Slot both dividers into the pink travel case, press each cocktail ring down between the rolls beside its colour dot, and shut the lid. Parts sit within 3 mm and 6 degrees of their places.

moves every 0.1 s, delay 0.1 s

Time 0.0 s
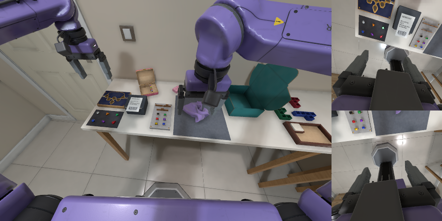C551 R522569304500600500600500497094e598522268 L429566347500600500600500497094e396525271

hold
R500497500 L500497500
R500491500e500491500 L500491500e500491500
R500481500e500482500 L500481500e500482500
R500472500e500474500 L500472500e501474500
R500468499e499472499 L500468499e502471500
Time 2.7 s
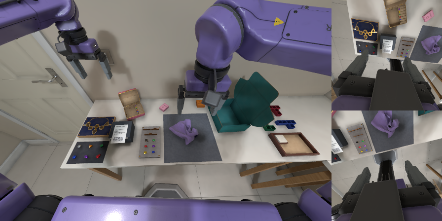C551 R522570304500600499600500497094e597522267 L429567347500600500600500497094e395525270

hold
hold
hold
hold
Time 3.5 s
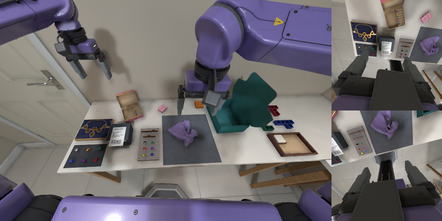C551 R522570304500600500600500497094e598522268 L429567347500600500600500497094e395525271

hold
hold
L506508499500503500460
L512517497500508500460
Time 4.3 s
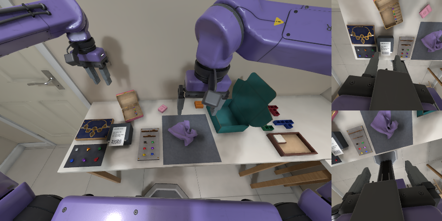C551 R522569304500600500600500497094e598522268 L434574346500600500599500484041e394527273

L530543493500525499500
L530543493500524499500
L530543493500525500500
L530543493501524500500e501516517
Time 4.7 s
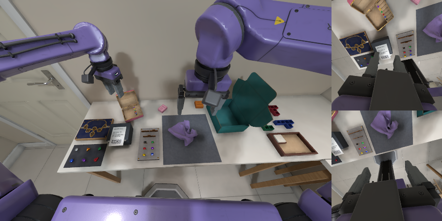C551 R522569304500600500600500497094e598522268 L444589344500600501590500457041e393532277

L530543493501525499500e501518518
L530543492501524499500e503519519
L529543492500524499500
L530543493500524499500
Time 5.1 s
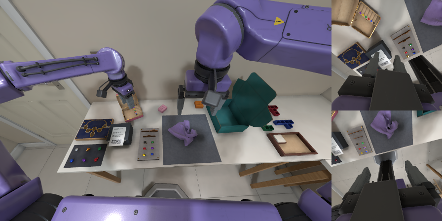C551 R522569304500600500600500497094e598522268 L454604341501600501574500433041e394538283

L530543493500525499500
L530543493501525499500
L530543493501524499500e513521521
L530543492501524499500e515523522
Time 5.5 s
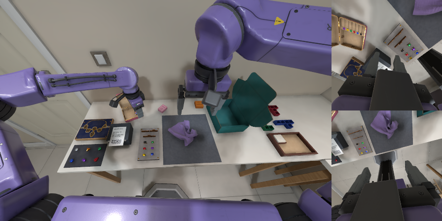C551 R522569304500600500600500497094e598522268 L464618339501600501552500415041e398543290

L530544492500524499500e517525522
L528544493500524499500e518525521
L525545494500523499500e518526519
L521544495501521499500e515526516
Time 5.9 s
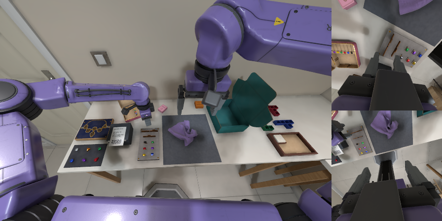C551 R522569304500600500600500497094e598522268 L474633336502600500526500403041e404551298

L514537497501516499500
L507528499
L502516499500504500500
hold
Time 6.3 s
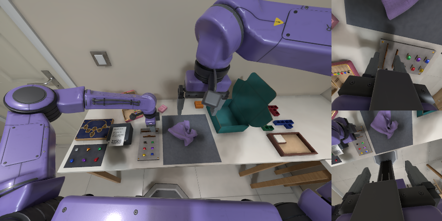C551 R522570304500600500600500497094e598522268 L480647335503600500506500400041e408559302

hold
hold
L500503501500500499474
L499507502
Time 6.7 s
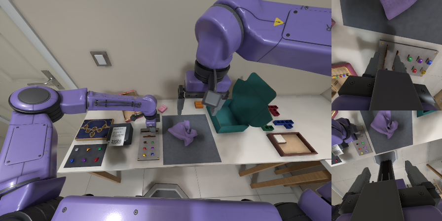C551 R522570304500600500600500497094e598522268 L480648335503600500505500400041e409560303

L499513502
L499515501
L500515500
L500511499
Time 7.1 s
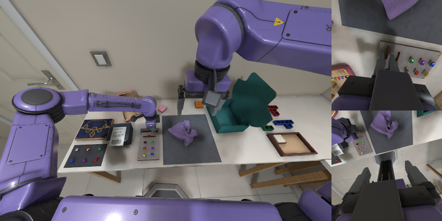C551 R522570304500600500600500497094e598522268 L480652336504600500505500400015e409561303

L500506500
hold
hold
L500500500501500500486
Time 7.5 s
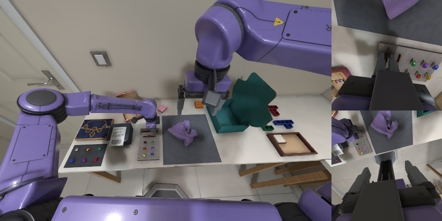C551 R522570304500600500600500497094e598522268 L480655336504600500505500400015e409563304

hold
hold
L500500500
L500498500
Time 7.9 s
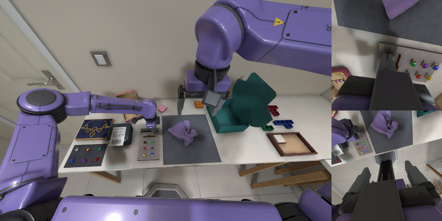C551 R522569304500600500600500497094e598522268 L480655336504600501504501400002e409563304

L500491500e499498499
L500480500500499500500e496493497
L498466501500494500500e494484494
L495457502500488500500e492477491
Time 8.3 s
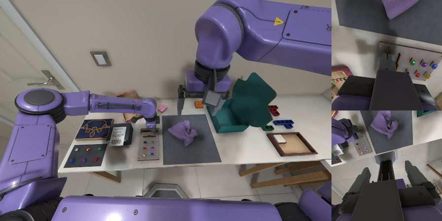C551 R522569304500600500600500497094e598522268 L480652335504600501505500400002e409562303

L491457503499482500500
L488462504499478500500
L483469506499477500500
L479475508500476500500
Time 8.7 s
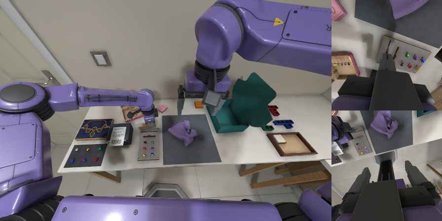C551 R522569304500600500600500497094e598522268 L477638336504600501522500402002e406554300

L474481510500476501500
L471486511500476501500e484492487
L468491512500476500500
L468496513500476500500
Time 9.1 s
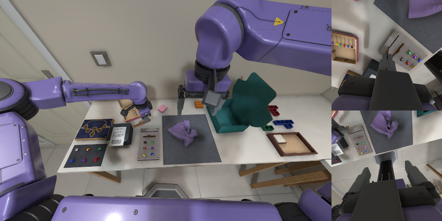C551 R522569304500600500600500497094e598522268 L469631339503600502548500412002e401548295

L467498514500476500500
L468500515500476501500
L469500517500476500500
L471500518500476500500e493501495
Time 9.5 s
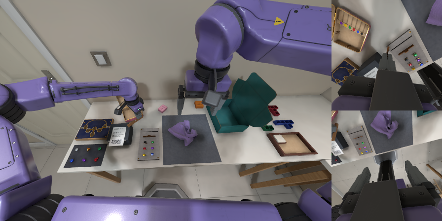C551 R522569304500600500600500497094e598522268 L458630344503600503571500430002e396548291

L472500520500476500500e494503497
L473500522500476501500
L474500524500476501500
L476500526500477500500
